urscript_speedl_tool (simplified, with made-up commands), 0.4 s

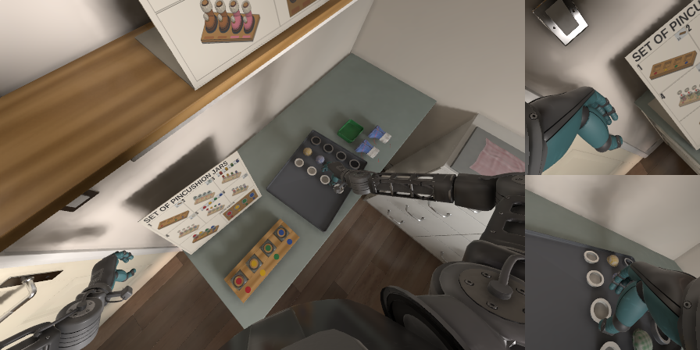R 325 811 309, 0 100 0, -27 0 96, 60, tips 15 10 125, 24 84 125, 6 84 125, -10 40 66. L -449 663 -69, -2 100 0, 58 1 -82, 29, tips 15 -25 124, 24 -69 125, 6 -69 126, -10 -40 66. Base. Head -19 69. Camera 872, 0 93 36, 100 0 0

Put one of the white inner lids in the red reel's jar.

right: speedl(in_tool([0.000, 0.000, 0.035, 0.00, 0.00, 0.00]), a=5)
right: rq_move(96)
right: set_thumb([0.000, 0.000, 0.000])
right: set_index([0.000, 0.000, 0.000])
right: set_middle([0.000, 0.000, 0.000])
right: set_ring([0.000, 0.000, 0.000])
left: speedl(in_tool([0.000, 0.000, 0.000, 0.00, 0.00, 0.00]), a=5)
left: rq_move(177)
left: set_thumb([0.000, 0.000, 0.000])
left: set_index([0.000, 0.000, 0.000])
left: set_middle([0.000, 0.000, 0.000])
left: set_ring([0.000, 0.000, 0.000])
set_base([0.000, 0.000, 0.000])
set_head([0.00, 0.00])
